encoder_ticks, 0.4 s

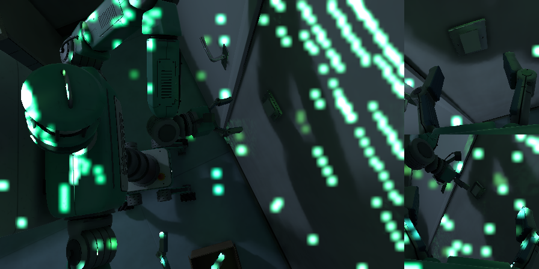R joints 123 101 98 136 -28 -41 138, 306 -294 1383, 43 90 -7, 88 -41 23, 116. L joints 133 4 73 122 62 97 126, 462 16 1246, 93 15 -34, 16 -99 0, 80. Torso joints 379. Camera 347 -199 2002, 2 22 -98, 99 -14 -1
3447,3198,3163,3596,1725,1580,3617,116,3564,2098,2879,3438,2755,3148,3476,80,379

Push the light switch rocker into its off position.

3447,3197,3163,3597,1725,1580,3618,116,3565,2100,2879,3438,2756,3148,3474,116,379
